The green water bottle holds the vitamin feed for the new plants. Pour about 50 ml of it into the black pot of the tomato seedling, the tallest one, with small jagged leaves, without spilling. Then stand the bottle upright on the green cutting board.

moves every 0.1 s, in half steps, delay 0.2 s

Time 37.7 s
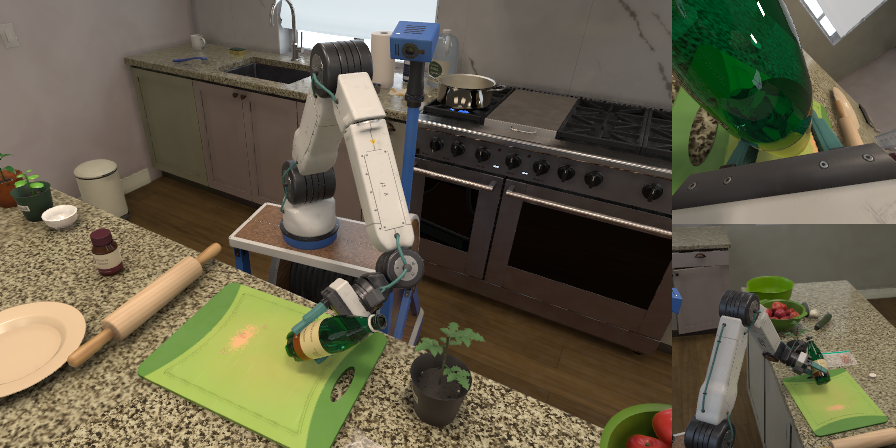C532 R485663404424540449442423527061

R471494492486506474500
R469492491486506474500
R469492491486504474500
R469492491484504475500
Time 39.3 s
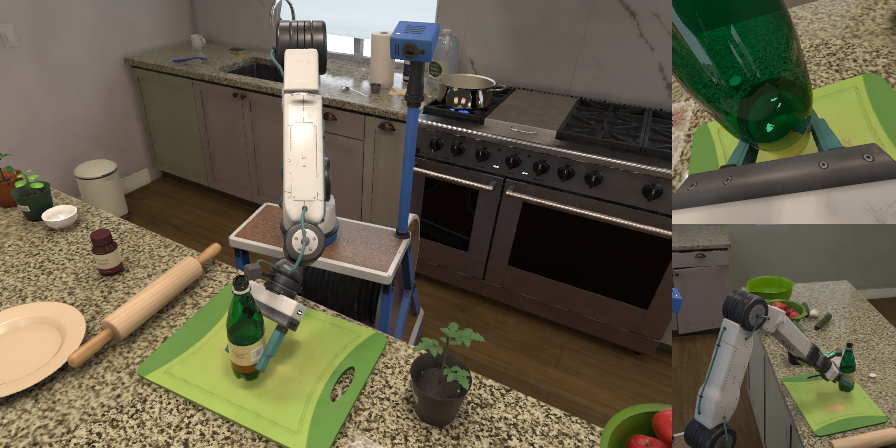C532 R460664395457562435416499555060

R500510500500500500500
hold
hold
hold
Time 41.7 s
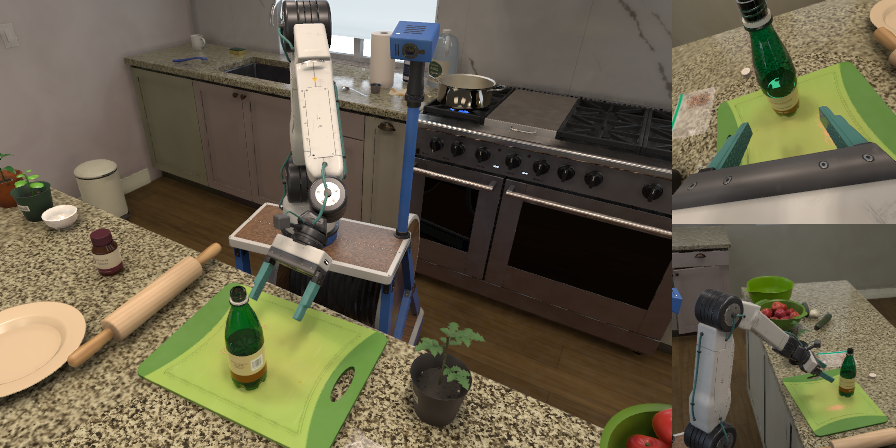C532 R472650415457563435416500555094

hold
hold
hold
hold
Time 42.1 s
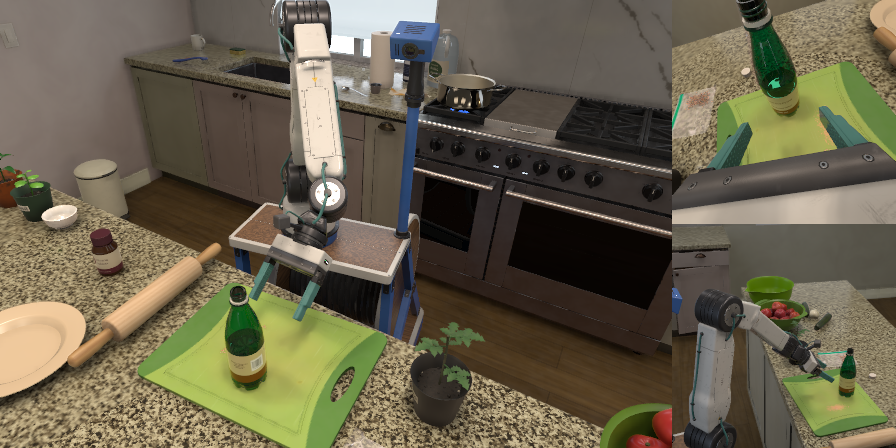C532 R472650415458563435416500555094

hold
hold
hold
hold
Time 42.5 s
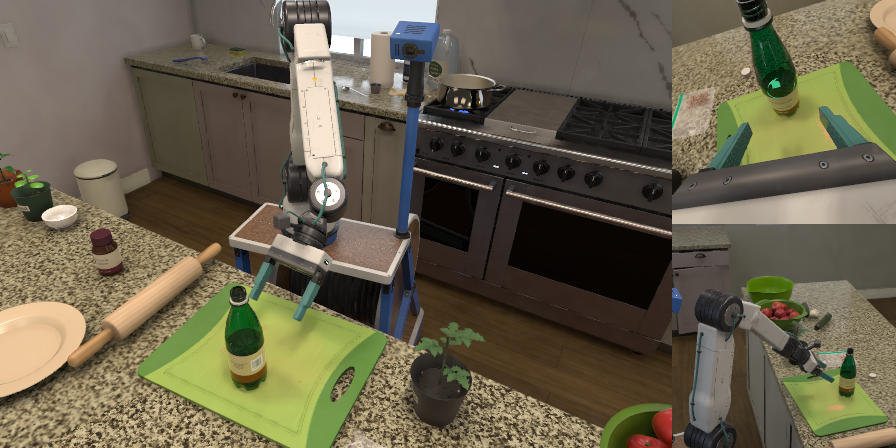C532 R472650415458563435416500555094

hold
hold
hold
hold
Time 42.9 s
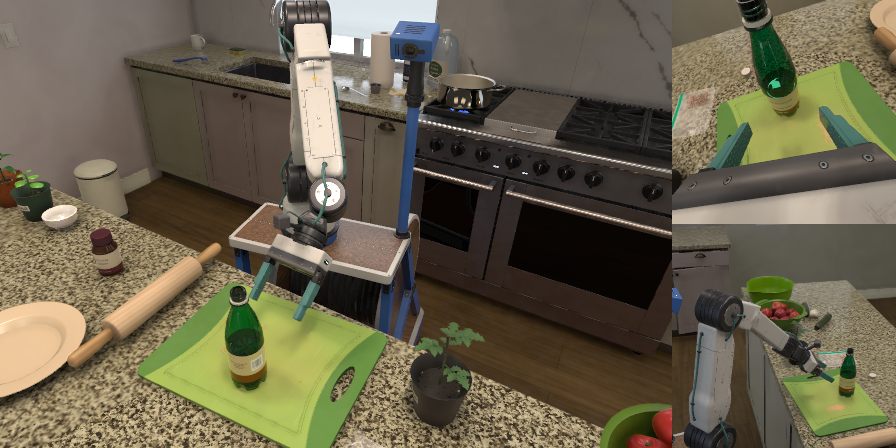C532 R472650415458563435416500555094

done
